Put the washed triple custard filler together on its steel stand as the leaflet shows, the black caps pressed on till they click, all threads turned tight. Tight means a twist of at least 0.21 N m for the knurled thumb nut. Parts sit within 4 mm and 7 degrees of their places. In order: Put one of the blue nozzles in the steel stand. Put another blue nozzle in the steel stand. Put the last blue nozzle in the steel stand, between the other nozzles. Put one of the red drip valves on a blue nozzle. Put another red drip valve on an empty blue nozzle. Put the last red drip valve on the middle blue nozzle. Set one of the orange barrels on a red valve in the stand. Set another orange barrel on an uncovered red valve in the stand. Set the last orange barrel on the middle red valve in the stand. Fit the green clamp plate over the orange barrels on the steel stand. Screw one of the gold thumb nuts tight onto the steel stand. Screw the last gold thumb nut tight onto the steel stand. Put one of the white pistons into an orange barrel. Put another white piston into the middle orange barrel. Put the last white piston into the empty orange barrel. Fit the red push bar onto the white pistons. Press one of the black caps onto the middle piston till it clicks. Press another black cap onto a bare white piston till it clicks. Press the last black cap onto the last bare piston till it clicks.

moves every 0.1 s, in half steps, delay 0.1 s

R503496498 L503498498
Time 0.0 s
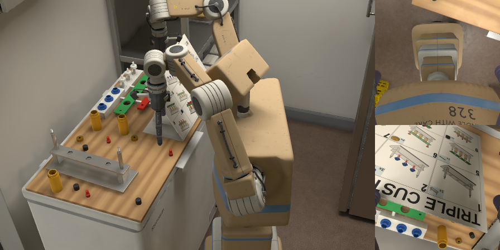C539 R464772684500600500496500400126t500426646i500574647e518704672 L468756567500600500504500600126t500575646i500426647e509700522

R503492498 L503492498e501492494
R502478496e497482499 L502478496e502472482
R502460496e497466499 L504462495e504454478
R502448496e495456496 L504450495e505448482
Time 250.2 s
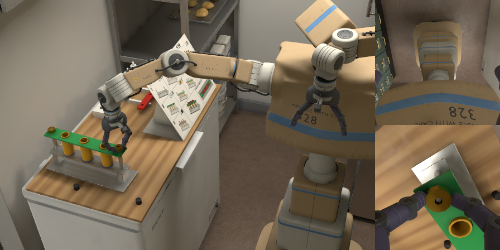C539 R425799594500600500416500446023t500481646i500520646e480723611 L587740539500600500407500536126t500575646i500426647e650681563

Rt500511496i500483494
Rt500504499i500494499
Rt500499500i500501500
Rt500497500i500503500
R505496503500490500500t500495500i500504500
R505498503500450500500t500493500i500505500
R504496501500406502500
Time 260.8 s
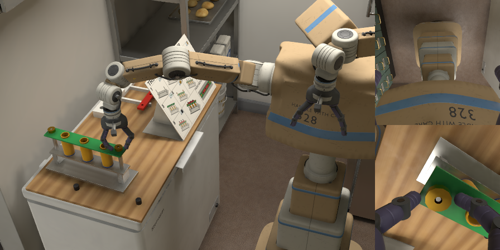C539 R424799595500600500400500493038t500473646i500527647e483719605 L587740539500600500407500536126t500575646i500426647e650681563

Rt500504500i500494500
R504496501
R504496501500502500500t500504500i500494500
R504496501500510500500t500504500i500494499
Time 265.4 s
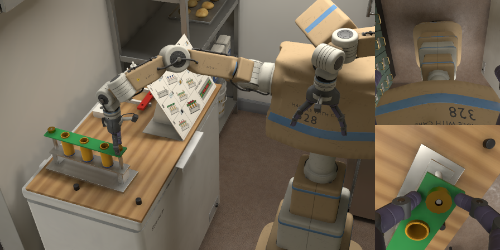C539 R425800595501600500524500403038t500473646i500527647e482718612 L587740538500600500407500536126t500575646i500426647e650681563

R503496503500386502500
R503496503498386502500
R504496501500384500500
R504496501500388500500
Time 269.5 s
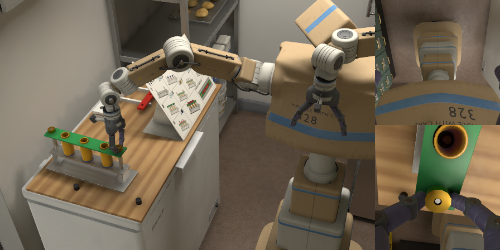C539 R425800594501600500544500590021t500481646i500519646e485712609 L587740538500600500407500536126t500575646i500426647e650681563

R503494505500610502500
R505494505500608500500
R505494505502610498500
R505494505502610498500
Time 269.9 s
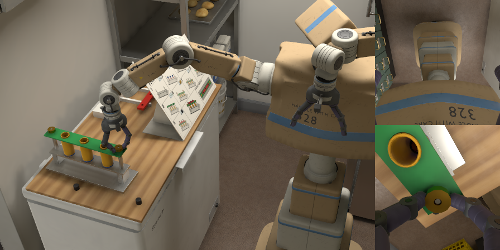C539 R424800594500600499595500532021t500481646i500519646e485713611 L587740539500600500407500536126t500575646i500426647e650681563

R505494505500612500500
R505494505500586500500
R507494506500542500500
hold
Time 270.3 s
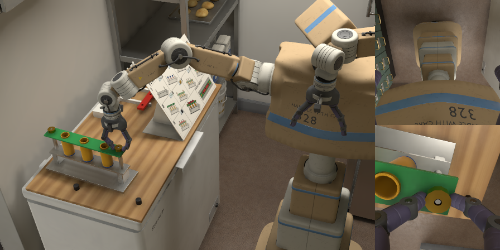C539 R424800594500600499594500465021t500482645i500519646e484714613 L587740539500600500407500536126t500575646i500426647e650681563

R505494503
R505494503502500500500
hold
R505494503500498500500
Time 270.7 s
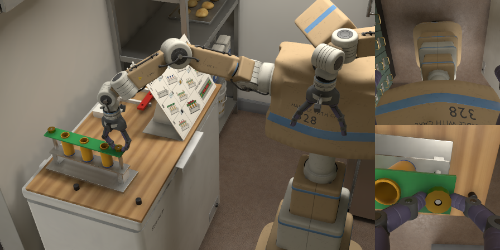C539 R424800594500600500593500463021t500482645i500519646e484714612 L587740539500600500407500536126t500575646i500426647e651680563

R505494503500514500500
R505494503500546500500
R505494503500570500500
R505494503500578500500
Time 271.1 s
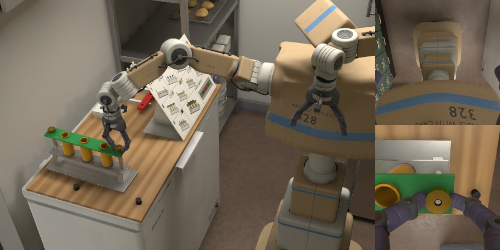C539 R424800594500600500583500444021t500482645i500519646e483715613 L587740539500600500407500536126t500575646i500426647e650681563

R505494503500562500500
R505494503500532500500
hold
hold
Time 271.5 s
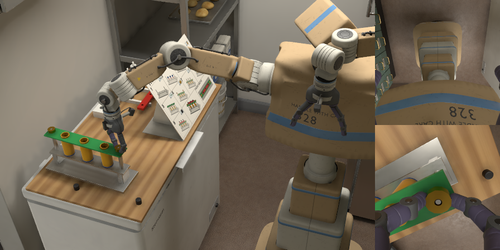C539 R424800594500600500558500418021t500482645i500519646e483717613 L587740539500600500407500536126t500575646i500426647e650681563

R505494503500532500500
R505494503500564500500
R505494503500578500500
R505494503502574500500
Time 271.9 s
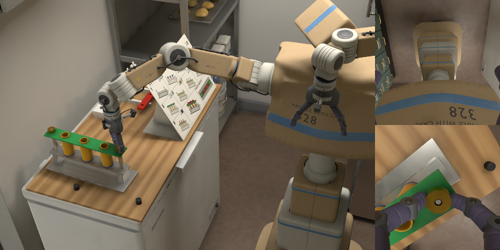C539 R424800594500600499532499405021t500482645i500519646e482718613 L587740539500600500407500536126t500575646i500426647e650681563

R506494501502548500500
hold
hold
hold
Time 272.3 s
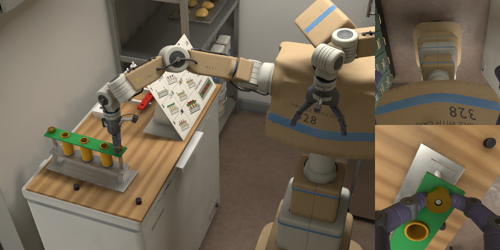C539 R424800594500600500503500400021t500482645i500520646e481719612 L587740539500600500407500536126t500575646i500426647e650681563

R505494503500530500500
R505494503500562500500
R505494503500578502500
R505494503500574502500
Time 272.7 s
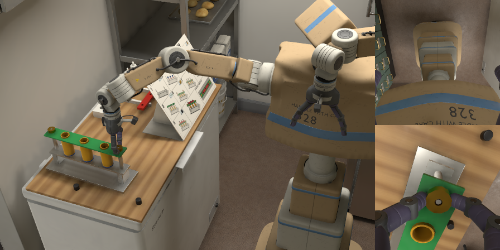C539 R424800594501600500475500403021t500482645i500520646e481721612 L587740538500600500407500536126t500575646i500426647e650681563

R505494503500546500500
R503494503500518500500
hold
hold
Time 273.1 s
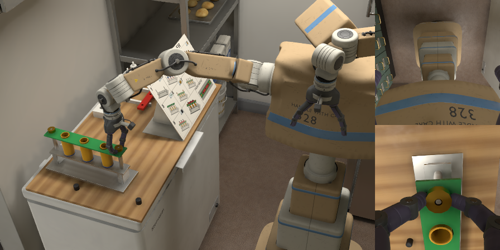C539 R424800594500600500449500414021t500482645i500519646e480722612 L587740538500600500407500536126t500575646i500426647e650681563

R505494503500526500500t500531483i500456473
R505494503500552500500t500533482i500455471
R505494503500562500500
R505494503500560500500e499510487
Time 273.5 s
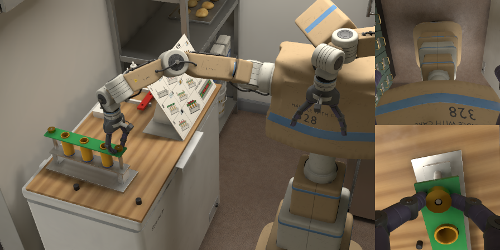C539 R424800594500600500431500428021t500482645i500519646e480724611 L587740538500600500407500536126t500575646i500426647e650681563

R505494503500540500500
hold
hold
Rt500526487i500464480
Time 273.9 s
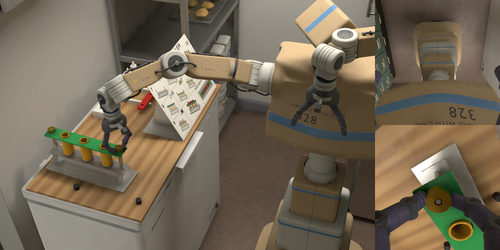C539 R425800594500600500416500446021t500482645i500520646e480724611 L587740538500600500407500536126t500575646i500426647e650680563

Rt500509497i500486496
Rt500499500i500501500
R503494503500490500500t500497500i500503500
R503496503500452500500t500495500i500504500
R506496501500410502500t500493500i500506500
R506496501500388502500t500494500i500505500
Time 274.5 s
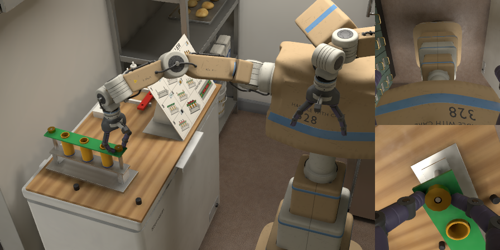C539 R424800595501600500430500429029t500477646i500523646e480722611 L587740539500600500407500536126t500575646i500426647e650681563

R506496501500380500500i500503500
R506496501500384500500t500499500
R506496501500380502500
R504496501500382502500
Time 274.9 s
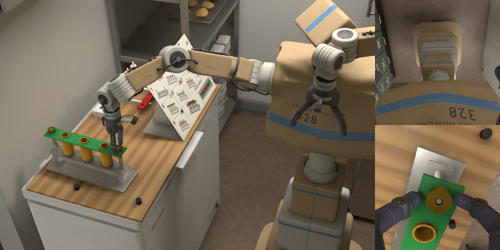C539 R425800595501600500508500400038t500472646i500527646e482718613 L587740538500600500407500536126t500575646i500426647e650681562

R504496501500384500500
R503496503500382500500
R503496503500380502500
R503496503500380502500
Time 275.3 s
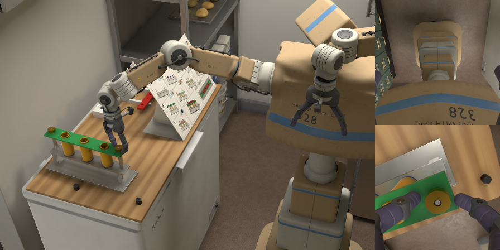C539 R425800595500600500581500441038t500473646i500527646e484715612 L587740538500600500407500536126t500575646i500426647e650681562

R504494501500384500500
R504496501500380500500
R504496501498392500500
R503496503498432500500
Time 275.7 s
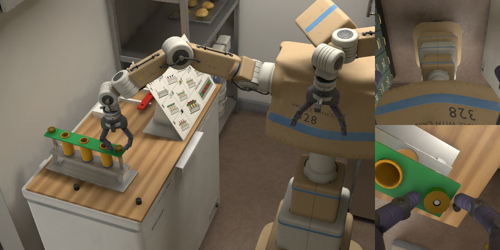C539 R425800595500600500598500522038t500473646i500527646e485713610 L587740539500600500407500536126t500575646i500426647e650681563

R503496503500474502500
R504496501500496502500
hold
Rt500505500i500496500
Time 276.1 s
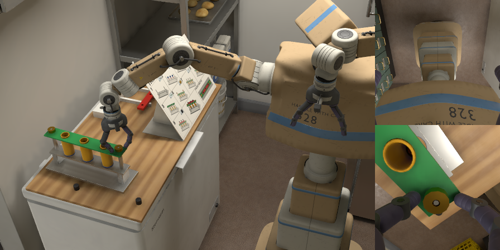C539 R425800595500600500591500542038t500473646i500527646e485712610 L587740539500600500407500536126t500575646i500426647e650681563

R504496499
R505496497t500505500i500496500
Rt500505500i500496500
Rt500505500i500496500
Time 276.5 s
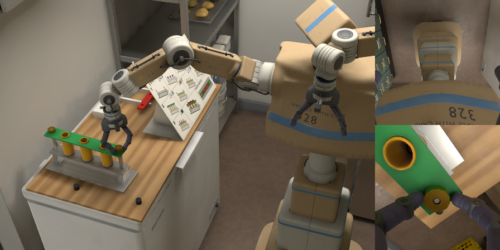C539 R425800594500600500591500541029t500477646i500523646e485712610 L587740539500600500407500536126t500575646i500426647e650681563

R503496503500502500500t500499500i500496500
R503496503500506500500t500501500i500499500
R503496503500524500500t500514495i500481493
R504496501500546500500t500528487i500465482
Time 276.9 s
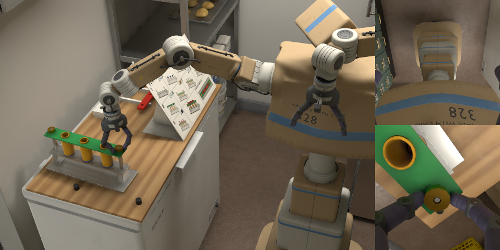C539 R425800594500600500592500538027t500478646i500521647e485713610 L587740539500600500407500536126t500575646i500426647e650681563

R504496501500558500500t500535480i500455470
R503496503500558500500t500534481i500456471
R505496505500538500500i500456472
hold
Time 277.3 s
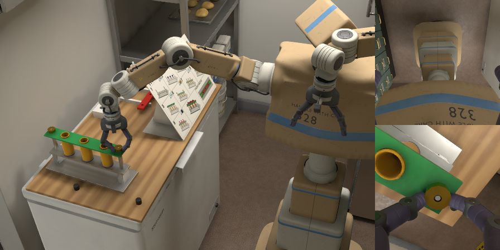C539 R424800593500600500600500501019t500482645i500518645e484713611 L587740538500600500407500536126t500575646i500426647e650680563

hold
hold
R506494510502534500500
R506494510502566500500
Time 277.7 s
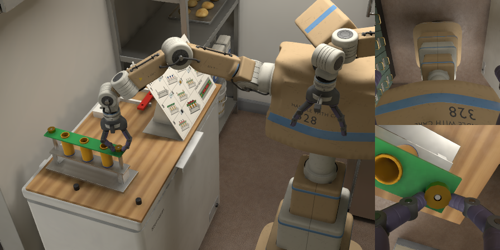C539 R424800593500600499600500496019t500482645i500518645e484713611 L587740538500600500407500536126t500575646i500426647e650680563

R506496510500580500500
R508494510500576500500
R508494508500548498500
R510496508500522498500
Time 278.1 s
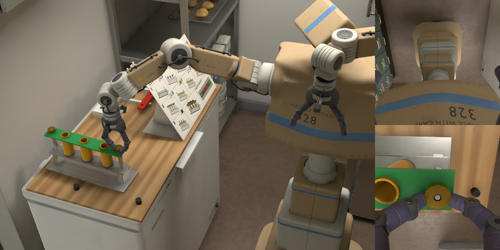C539 R424800593499600499585500447019t500482645i500518645e483715612 L587740538500600500407500536126t500575646i500426647e651680563

hold
hold
R510494508502528498500
R510494508502554498500
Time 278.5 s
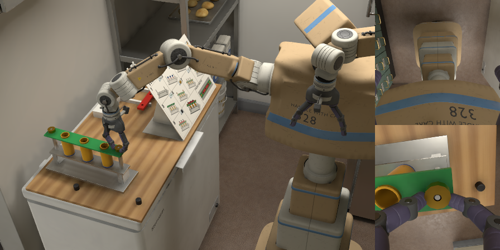C539 R424800593500600499582500442019t500482645i500517645e483715612 L587740538500600500407500536126t500575646i500426647e651680563

R511496506500568498500
R513494507500564498500
R513494507500542498500
hold
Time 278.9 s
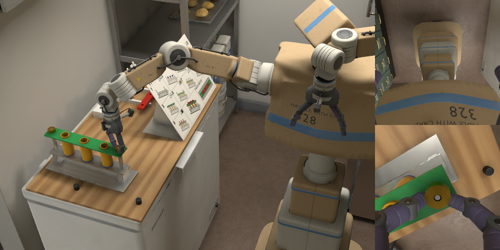C539 R423800594500600499549500413019t500482645i500518645e483717613 L587740539500600500407500536126t500575646i500426647e651680563

hold
hold
R513494505500532498500
R514494503500564498500
